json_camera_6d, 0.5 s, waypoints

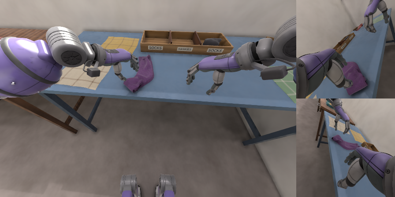R 191 -46 370, 0 59 81, -72 -56 41, 62, tips 15 8 125, 21 86 125, 4 86 126, -13 86 122. L -79 -109 430, 19 41 89, -69 70 -17, 52, tips 14 -14 124, 21 -80 125, 4 -81 125, -12 -81 122. Base. Head 0 54. Camera 374, 0 -59 -81
{"right": {"position": [0.191, -0.046, 0.370], "rotation": [-0.695, 0.581, -0.423, -0.719, -0.561, 0.411], "gripper": 0.062, "thumb": [0.015, 0.008, 0.125], "index": [0.021, 0.086, 0.125], "middle": [0.004, 0.086, 0.126], "ring": [-0.013, 0.086, 0.122]}, "left": {"position": [-0.079, -0.109, 0.430], "rotation": [0.696, 0.584, -0.418, -0.692, 0.701, -0.174], "gripper": 0.052, "thumb": [0.014, -0.014, 0.124], "index": [0.021, -0.080, 0.125], "middle": [0.004, -0.081, 0.125], "ring": [-0.012, -0.081, 0.122]}, "base": [0.000, 0.000, 0.000], "head": [-0.001, 0.943]}

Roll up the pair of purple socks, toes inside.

{"right": {"position": [0.192, -0.046, 0.370], "rotation": [-0.695, 0.582, -0.423, -0.719, -0.560, 0.411], "gripper": 0.063, "thumb": [0.015, 0.008, 0.125], "index": [0.021, 0.086, 0.125], "middle": [0.004, 0.086, 0.126], "ring": [-0.013, 0.086, 0.122]}, "left": {"position": [-0.089, -0.095, 0.436], "rotation": [0.697, 0.581, -0.421, -0.650, 0.760, -0.026], "gripper": 0.052, "thumb": [0.015, -0.013, 0.124], "index": [0.021, -0.080, 0.125], "middle": [0.004, -0.081, 0.125], "ring": [-0.012, -0.081, 0.122]}, "base": [0.000, 0.000, 0.000], "head": [-0.002, 0.942]}
